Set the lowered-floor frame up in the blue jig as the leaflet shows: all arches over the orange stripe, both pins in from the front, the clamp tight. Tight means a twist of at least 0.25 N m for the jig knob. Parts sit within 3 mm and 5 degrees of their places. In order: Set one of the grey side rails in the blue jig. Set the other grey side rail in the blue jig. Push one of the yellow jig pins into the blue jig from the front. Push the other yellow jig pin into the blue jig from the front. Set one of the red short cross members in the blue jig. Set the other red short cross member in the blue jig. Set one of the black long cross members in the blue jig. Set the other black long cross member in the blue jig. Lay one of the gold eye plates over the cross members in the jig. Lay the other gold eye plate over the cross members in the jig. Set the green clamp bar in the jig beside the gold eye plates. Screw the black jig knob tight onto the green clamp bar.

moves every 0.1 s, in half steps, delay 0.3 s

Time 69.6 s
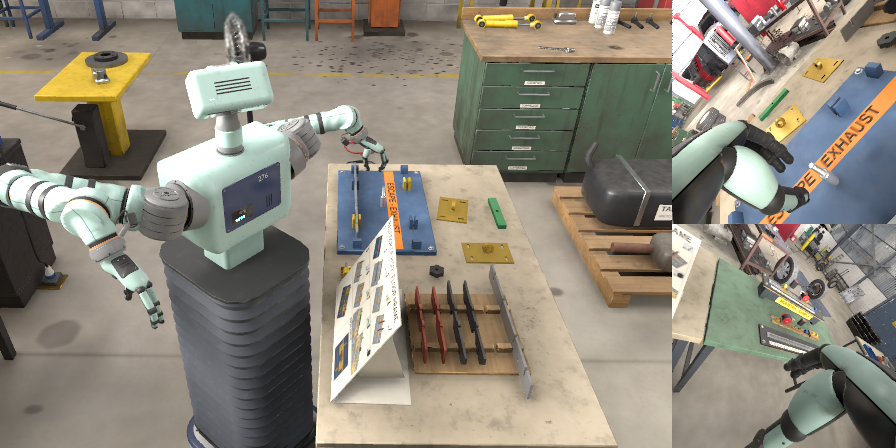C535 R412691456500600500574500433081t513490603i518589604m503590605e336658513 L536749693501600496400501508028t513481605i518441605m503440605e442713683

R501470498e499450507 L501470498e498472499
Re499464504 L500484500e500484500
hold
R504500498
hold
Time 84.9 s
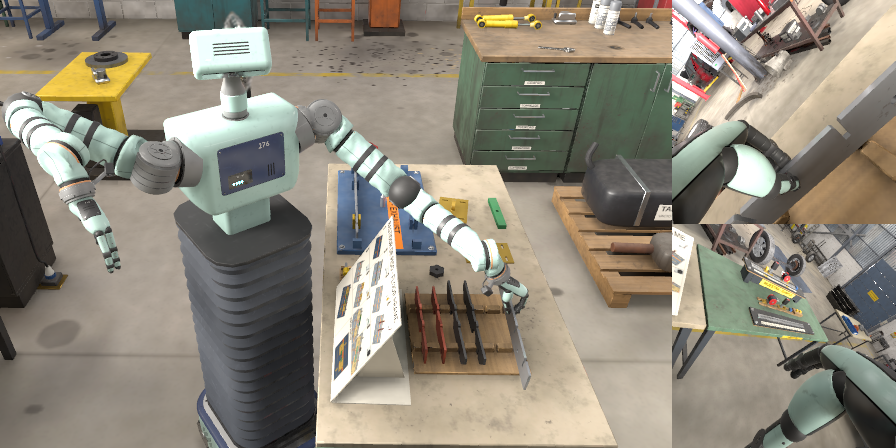C535 R389681483500600500558500418081t513490603i518589604m503590605e328640558 L619773540500600500400500502000t511467605i516454605m501453607e550716598

hold
hold
L497480500
L497470500
L497462503e509492508
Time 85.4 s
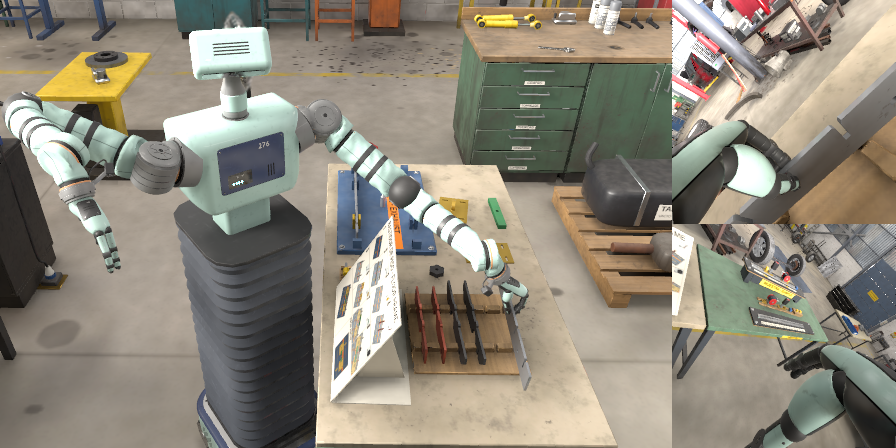C535 R389681483500600500558500418081t513490603i518589604m503590605e328640558 L619773540500600500400500502000t511467605i516454605m501453607e550716598

L497456503e511492512
L496452502e509492508
L497450500e508492506
L499450502
L497454500
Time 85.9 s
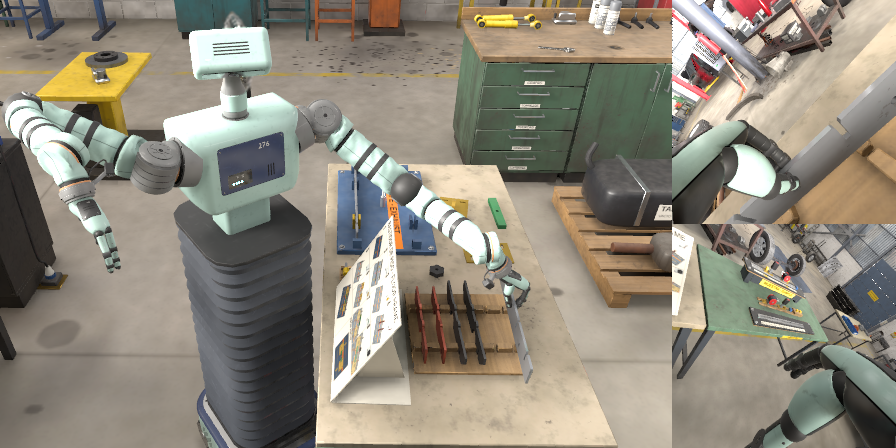C535 R389681483500600500558500418081t513490603i518589604m503590605e328640558 L619766540500600500400500502000t510467605i516454605m501453607e551715601

L497460500
L496468502
L496478502
hold
hold
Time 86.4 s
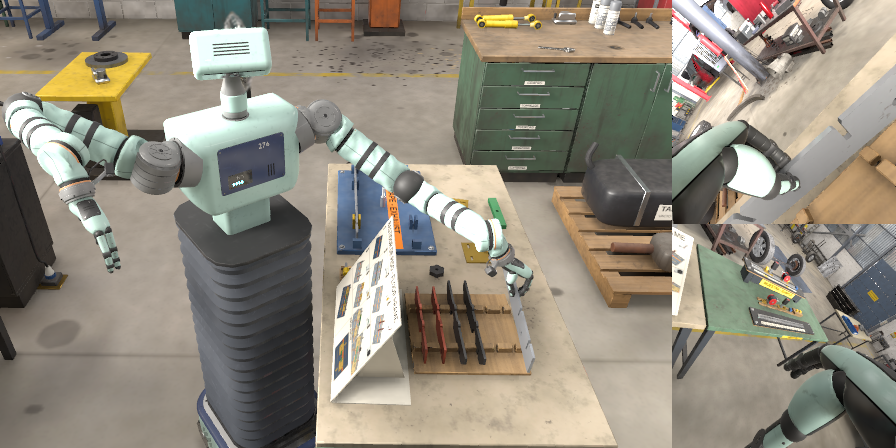C535 R389681483500600500558500418081t513490603i518589604m503590605e328640558 L620757540500600500400500502000t510466605i516454605m501453607e553713602

hold
L497488503
hold
hold
hold
hold
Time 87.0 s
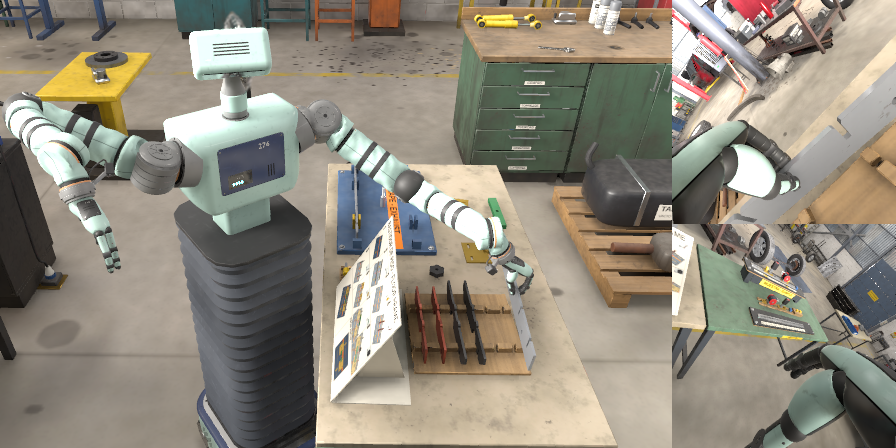C535 R389681483500600500558500418081t513490603i518589604m503590605e328640558 L619756540500600500400500502000t510466605i516454605m501453607e553713602

hold
hold
hold
hold
hold
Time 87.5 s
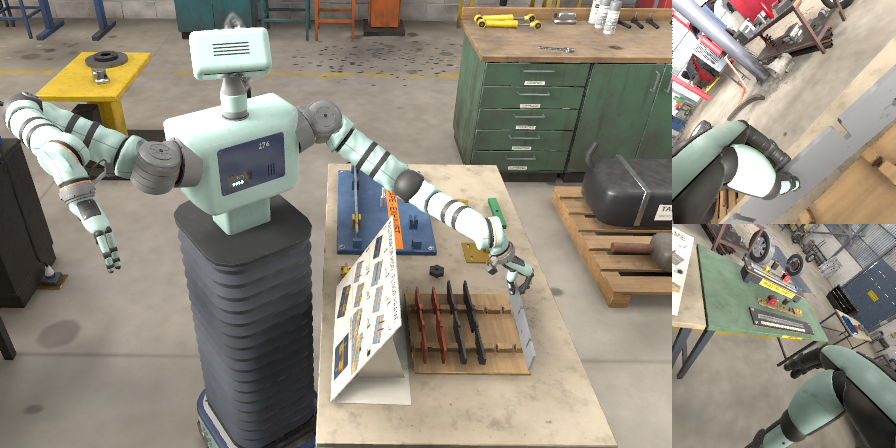C535 R389681483500600500558500418081t513490603i518589604m503590605e328640558 L620756540500600500400500502000t510466605i516454605m501453607e553713602

hold
hold
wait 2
L496488502
L495486506500502500500
L494482511500504500500
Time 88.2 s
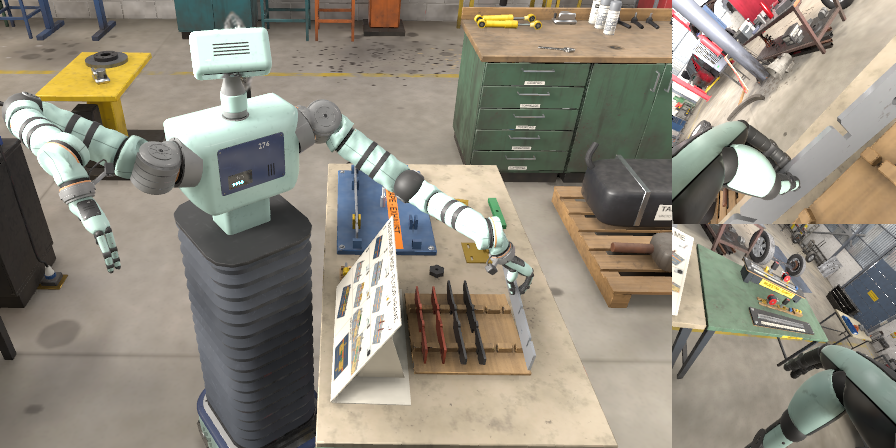C535 R389681483500600500558500418081t513490603i518589604m503590605e328640558 L620756540500600500400500502000t510466605i516454605m501453607e553713602

L493480518498508499500
L491480524498512499500
L490478531500514500500
L487478538500516500500
L486478546500520500500
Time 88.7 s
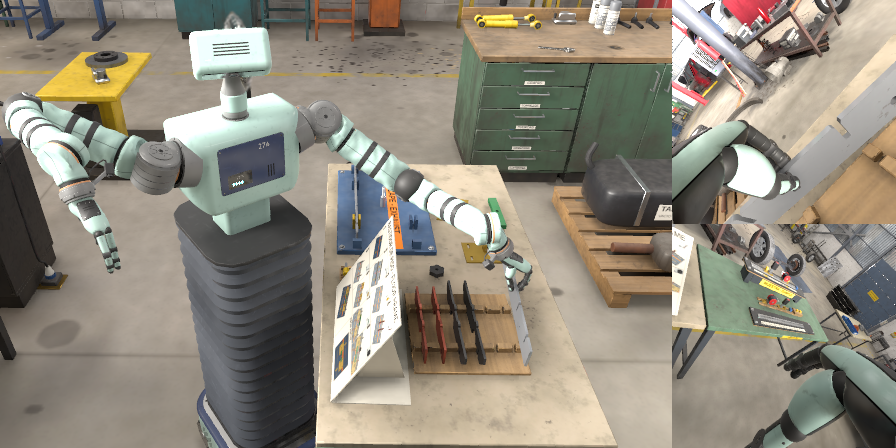C535 R389681483500600500558500419081t513490603i518589604m503590605e328640558 L619754543500600500400500506000t510466605i516454605m501453607e553714606

L484480551500524500500
L483480556500528500500e504500578
L482482560500530500500e503494585
L481484565500532500500e498490588
L479488568500532500500e494488590
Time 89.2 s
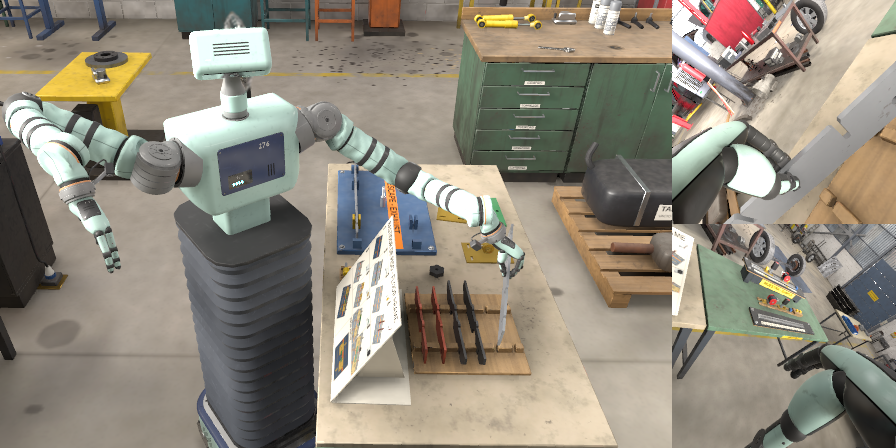C535 R389681483500600500558500419081t513490603i518589604m503590605e328640558 L616751554501600500403501525000t510466605i516454605m501453607e554718622

L479490570500534500500e490482589
L478492569499534502500e485480586
L479488568499534502500e483476581
L478490569500534500500e481474577
L479490568500534500500e479474570
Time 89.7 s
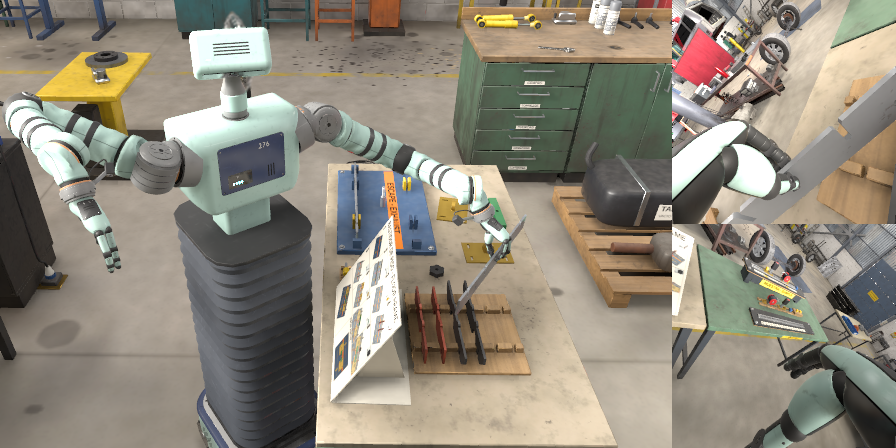C535 R389681483500600500558500419081t513490603i518589604m503590605e328640558 L611750572501600499416501554000t510466605i516454605m501453607e553716646

L479488568498534499500e476472565
L477490566498534499500e474478558
L478490565500534500500e474478551
L478490565499534502500e475482544
L478488565499534502500e473488540
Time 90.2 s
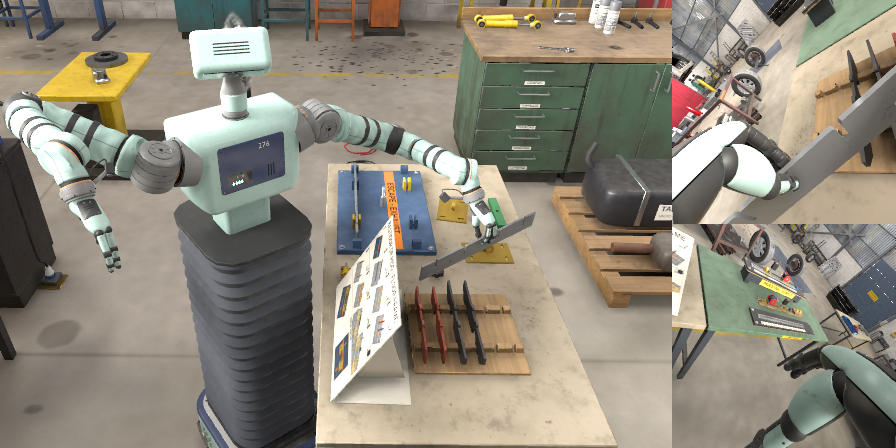C535 R389681483500600500558500419081t513490603i518589604m503590605e328640558 L605750591502600498438503578000t510466605i516454605m501453607e547710667

L477492564500534500500e475492534
L478492562500534500500e476494530
L478490562500534500500e478496524
L479490561500534500500e479498519
L479490561499534502500e483494517
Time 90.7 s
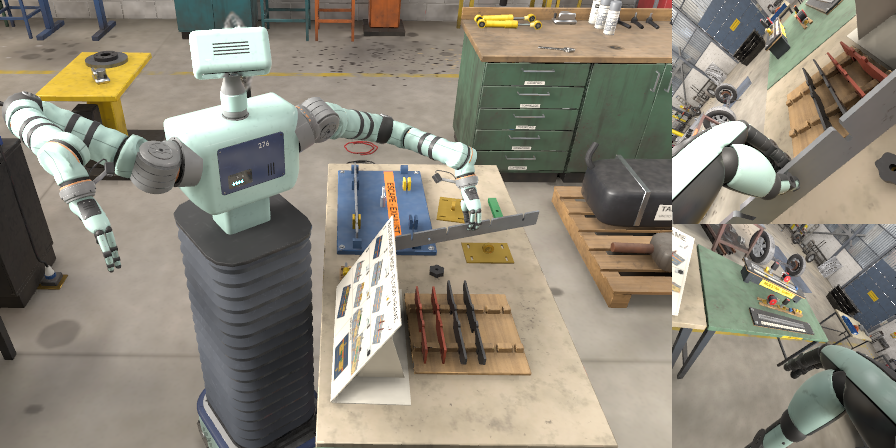C535 R389681483500600500558500418081t513490603i518589604m503590605e328640558 L600750609501600497467503594000t510466605i516454605m501453608e539707679

L478492559499534502500e487490516
L476492558500534500500e490488515
L478490556500534500500e494484513
L478492556499534502500
L479492555500534503500
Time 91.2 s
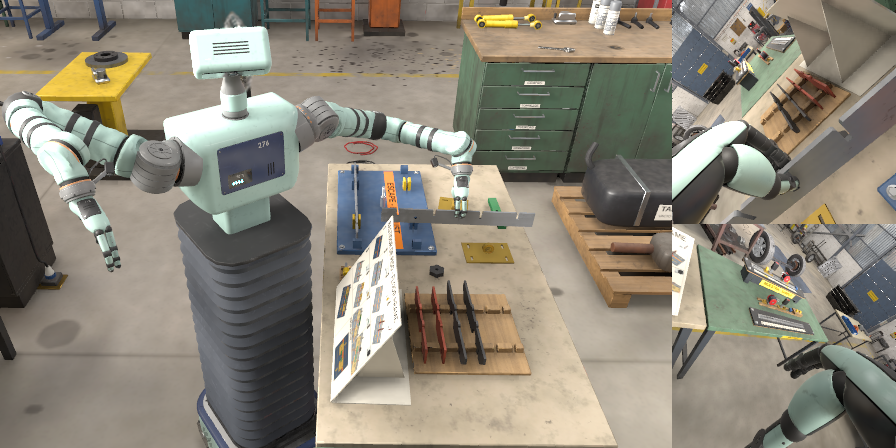C535 R389681483500600500558500418081t513490603i518589604m503590605e328640558 L594750625500600496499504600000t510466605i516454605m501452608e533706684

L479490555502534501500
L477490554500534500500
L479492552499534502500
L479492552499534502500
L479490552500534500500
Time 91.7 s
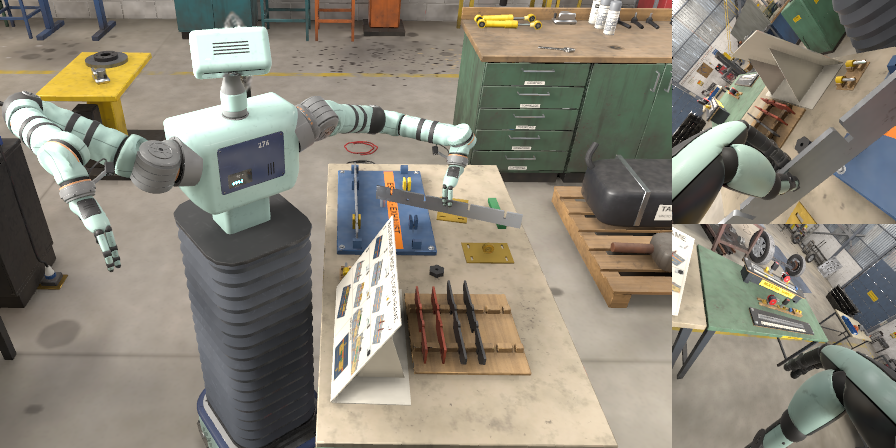C535 R389681483500600500558500419081t513490603i518589604m503590605e328640558 L588750641498600495532505595000t510466605i516454605m501452608e532703688

L477490551502534501500
L478492549502534501500
L478492549502534501500
L478492549500534503500
L479490548499534502500
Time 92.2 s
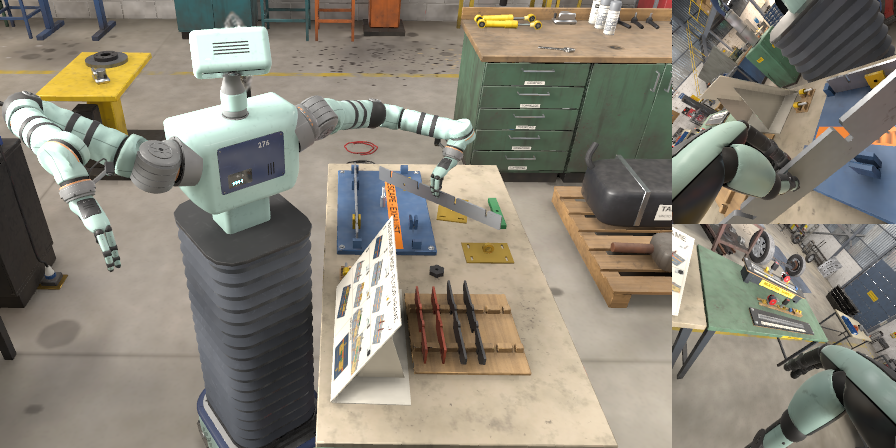C535 R389681483500600500558500418081t513490603i518589604m503590605e328640558 L583750655496600495561506579000t510466605i516454605m501452608e532698689

L478490549500534500500
L477492548502534501500
L478492546502532501500
L479490545502532501500e499474507
L479492542502532501500e502468507
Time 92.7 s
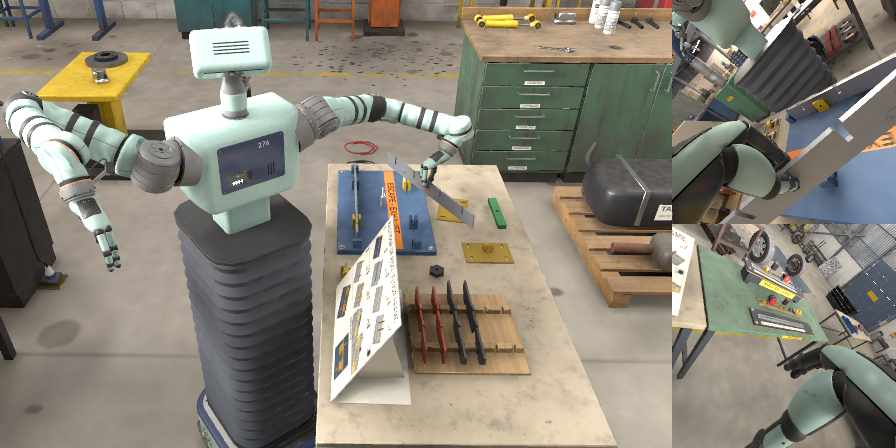C535 R389681484500600500558500418081t513490603i518589604m503590605e328640558 L577750669495600496583507555000t510466605i516454605m501452608e532693691

L480494538502530501500e503474505
L481496536502530501500e498486506
L484504533500526500500e499494504
L485508529500522500500e500496503
L487510523502520501500e496502502
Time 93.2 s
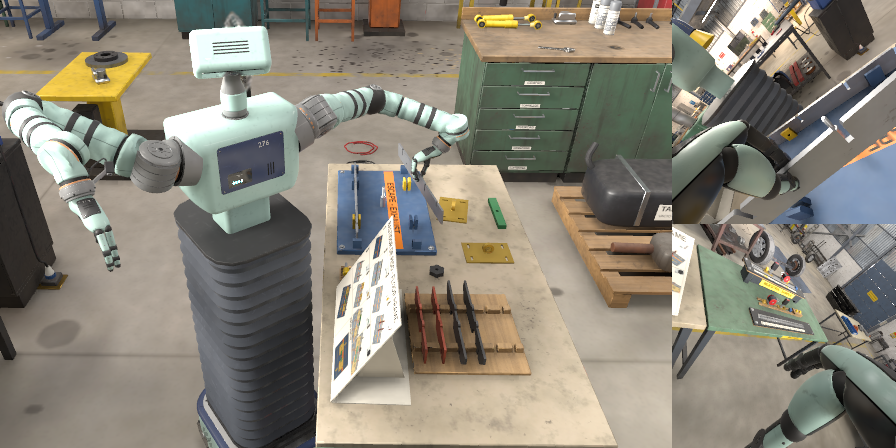C535 R389681484500600500558500418081t513490603i518589604m503590605e328640558 L572751682493600499596507528000t510466605i516454605m501452608e531688693

L489514517502516501500e497510500
L492516514500512500500e500508500
L494514511501508498500e500506500
L496512505501506498500e498508499
L497508500e500512497
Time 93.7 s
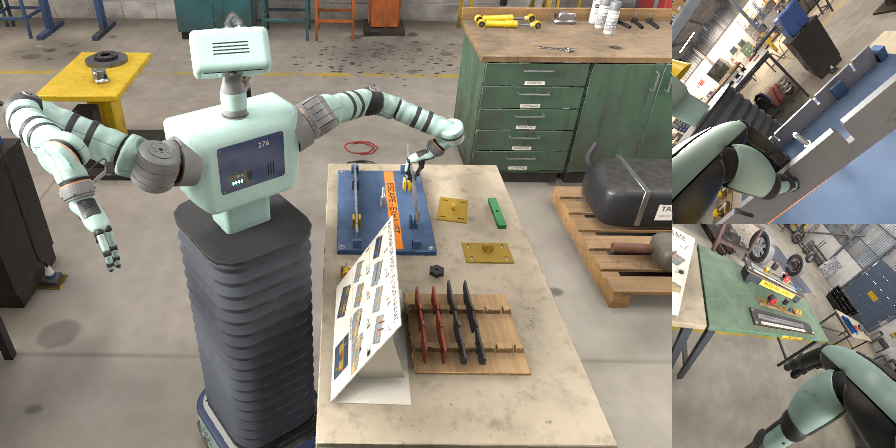C535 R389681484500600500558500419081t513490603i518589604m503590605e328640558 L569757689492600500599508509000t510466604i516454605m501452608e529689694

L497504497e503512497
L497498497e503504500
L498494496e503500500
Le503498500
hold
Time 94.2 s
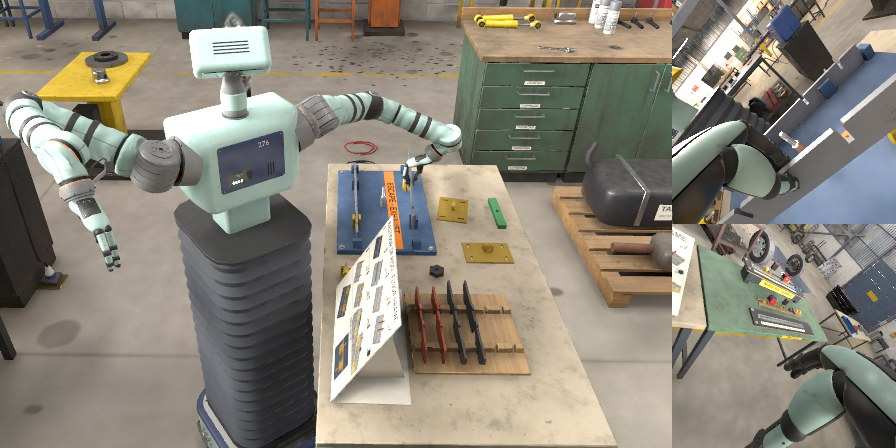C535 R389681484500600500558500418081t513490603i518589604m503590605e328640558 L568762691492600500600508505000t510466604i516454605m501452608e529693693

hold
hold
hold
L498488496
L498488493
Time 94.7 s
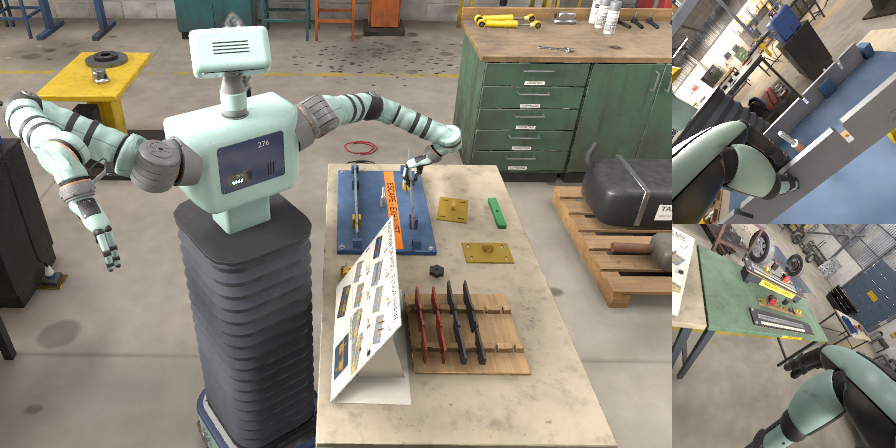C535 R389681484500600500558500418081t513490603i518589604m503590605e328640558 L568762691492600501600508505000t510466604i516454605m501452608e529693693

hold
L499490494
hold
hold
hold
hold
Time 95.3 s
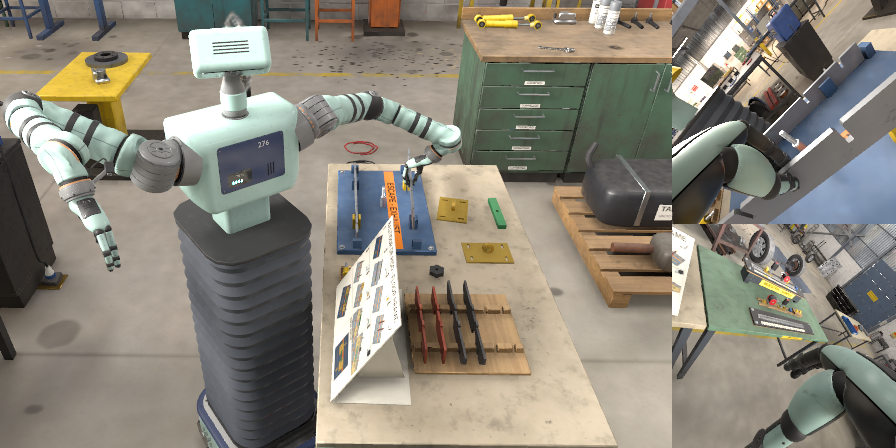C535 R389681484500600500558500418081t513490603i518589604m503590605e328640558 L568762690492600501600508505000t510466604i516454605m501452608e529693693

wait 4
L498492496
L500494497499498502500
L500496497500498503500
L500496497500498503500
L500498497500496503500
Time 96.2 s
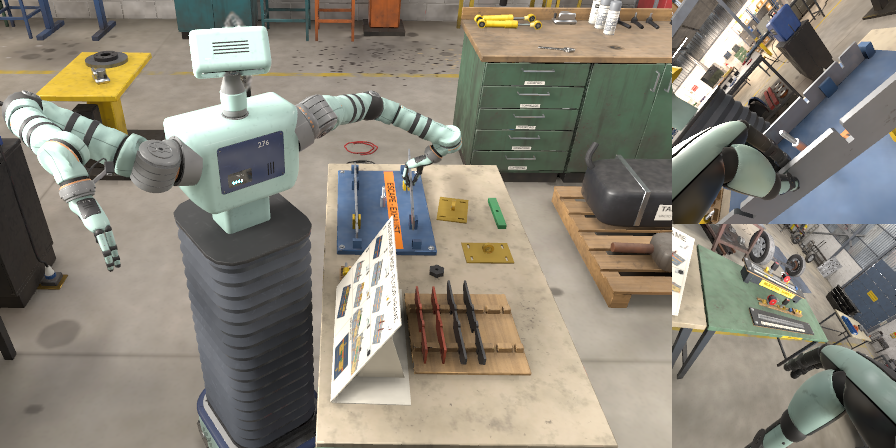C535 R389681484500600500558500418081t513490603i518589604m503590605e328640558 L568762690492600500600508505000t510466604i516454605m501452608e529693693

L500498497500496503500
L501498498502496501500
L501498498502496501500
L500496497
L500494497499498502500
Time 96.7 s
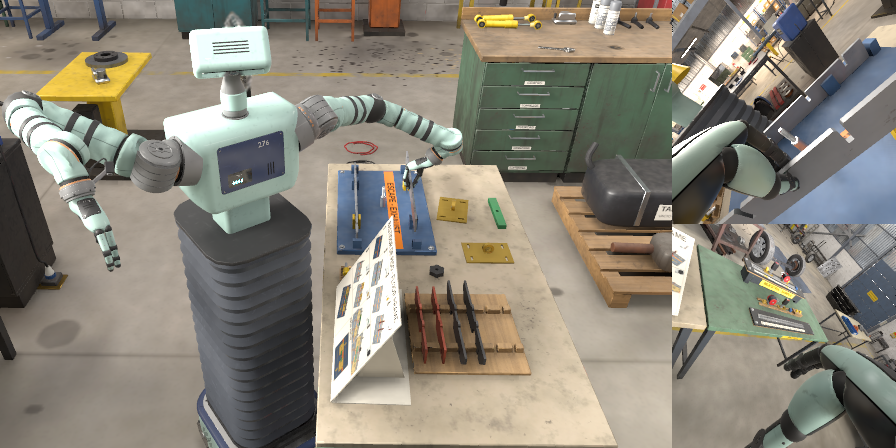C535 R389681484500600500558500418081t513490603i518589604m503590605e328640558 L568764690489599500599511508000t510466604i516454605m501452608e531694691

hold
hold
L498490496
hold
hold
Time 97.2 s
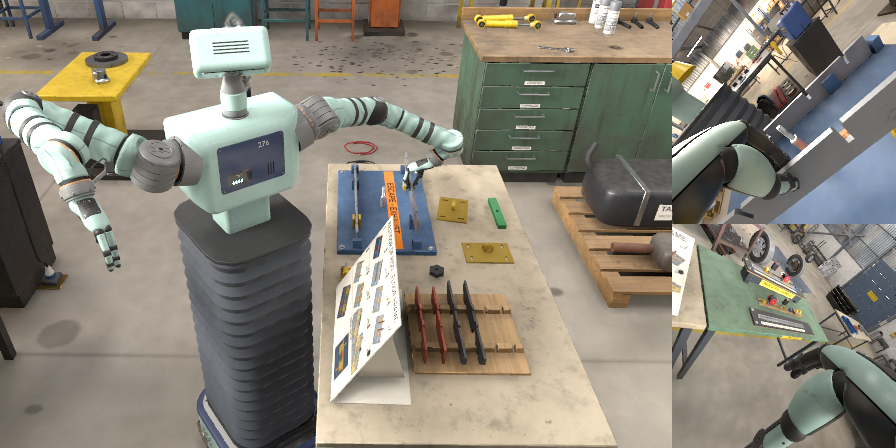C535 R389681484500600500558500418081t513490603i518589604m503590605e328640558 L569766691487599499599513511000t510466604i516454605m501452608e532696690

hold
hold
hold
hold
hold
hold
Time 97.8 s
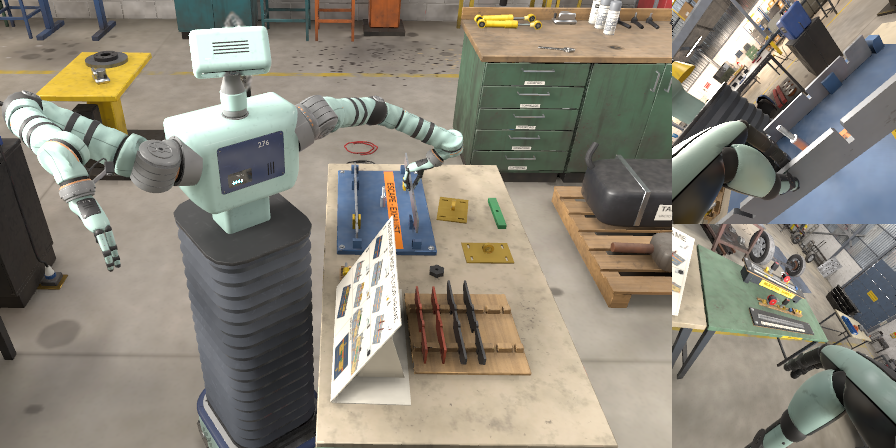C535 R389681484500600500558500418081t513490603i518589604m503590605e328640558 L568766691487599499599513511000t510466604i516454605m501452608e532696690

L500494497
L500498497
L500500497
L500502497
L498504496
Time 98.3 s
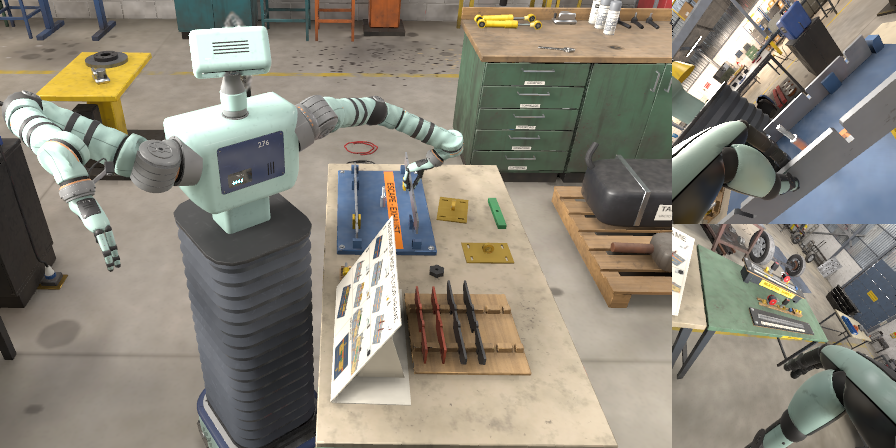C535 R389681484500600500558500418081t513490603i518589604m503590605e328640558 L569766691487599499599512511000t510466604i516454605m501452608e532696690

L498502496
L500498497
hold
hold
hold
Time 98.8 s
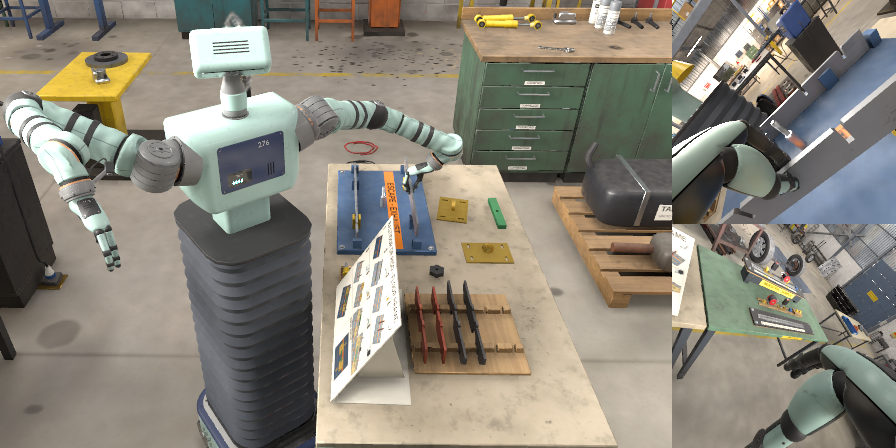C535 R389681484500600500558500418081t513490603i518589604m503590605e328640558 L569769691487599499599513511000t510466604i516454605m501452608e532699688

L498498496
L498508496
L500516497
L500520497
L500516497
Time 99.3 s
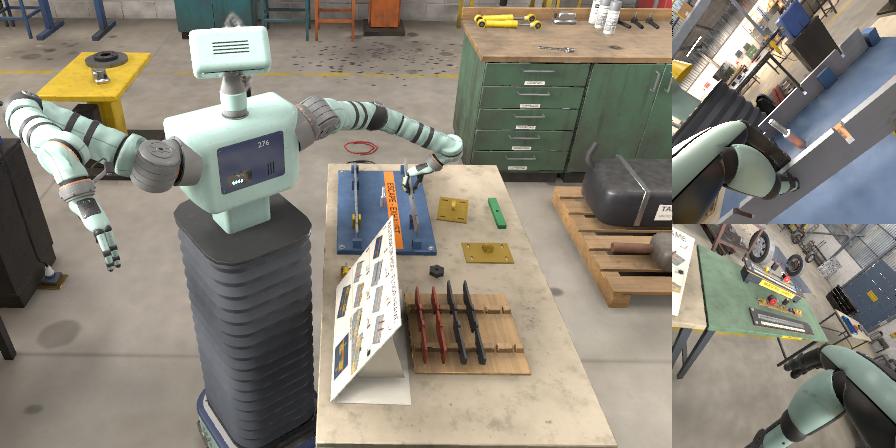C535 R389681484500600500558500418081t513490603i518589604m503590605e328640558 L569771691487599499599513511000t510466604i516454605m501452608e532700688

L498510496
L498502496
hold
hold
hold
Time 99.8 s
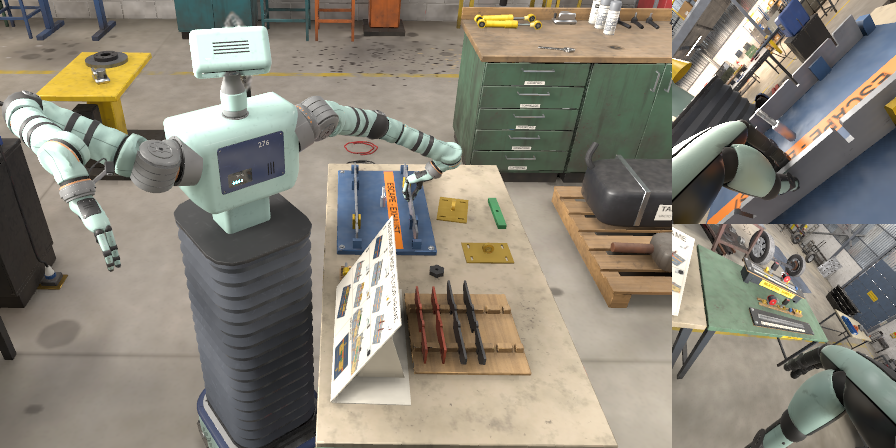C535 R389681484500600500558500419081t513490603i518589604m503590605e328640558 L569778691487599499599513511000t510466604i516454605m501452608e533706685

L498500499t503498499i501503498m501507497
Lt501499500i500501500m500502499
Lt500501500i499500500m500499500
L501494498i499499500m500498500
L501482498t500500499i500498500m500497500
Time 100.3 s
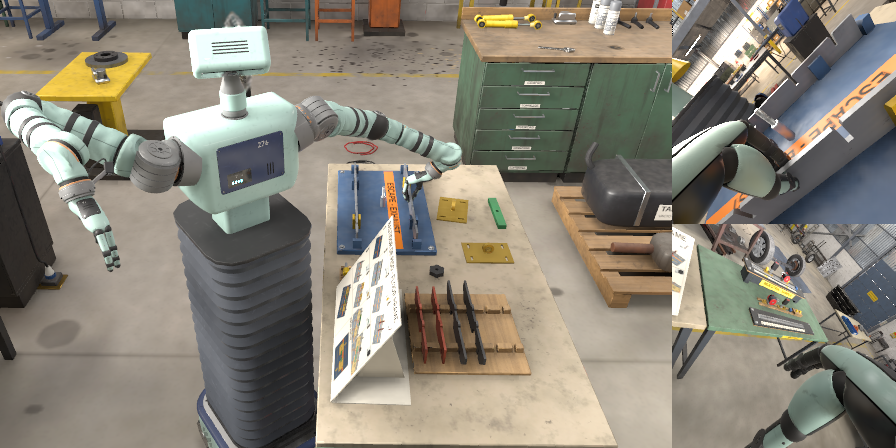C535 R389681484500600500558500419081t513490603i518589604m503590605e328640558 L569778691488599499599512511000t510466604i516454605m501452608e533706684

L500464500t500501500i500497500m500497500
L499444502502504501500t500505499i500494500m500494499
L497432507502508501500t502510500i501489500m501491499
L496432520500516500500t502511500i501488500m502491498
L495444532500526500500t502508500i501493500e494446521
